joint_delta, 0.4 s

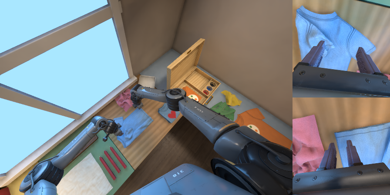R joints 56 4 -92 41 -61 -18 13, 506 -77 68, -1 0 -100, -94 -34 1, 28. L joints 44 32 -82 88 -68 -37 66, 377 156 97, 0 0 -100, 94 34 0, 78. Torso joints 622. Base. Head -25 67. Camera 213 -24 952, 36 -17 -92, -42 -91 0

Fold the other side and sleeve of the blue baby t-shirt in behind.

R500501499504502496502500 L501500500500499501498503 B500500500
